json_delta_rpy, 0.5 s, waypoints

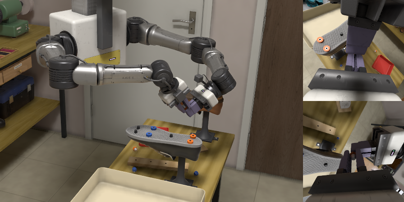R 611 -58 284, 19 54 -82, 23 79 57, 16. L 619 -35 260, -28 -77 -58, -94 35 0, 3. Base. Camera 1586 -1257 1004, -63 66 -42, 72 70 3

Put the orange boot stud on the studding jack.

{"right": {"position": {"x": 0.0, "y": -0.2, "z": 0.0}, "grip": 0.00}, "left": {"position": {"x": 0.1, "y": 0.2, "z": 0.1}, "grip": 0.18}, "base": {"forward": 0.2, "left": 0.1, "turn_left": 0.0}}
